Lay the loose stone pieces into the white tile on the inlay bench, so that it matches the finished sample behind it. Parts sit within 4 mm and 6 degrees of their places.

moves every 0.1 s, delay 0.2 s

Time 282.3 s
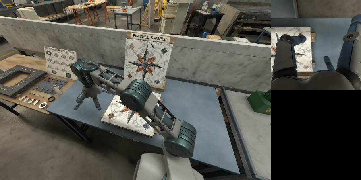C547 R439636351500600500455500589089t500446658i624500639m500554657r376500638e501576314

done
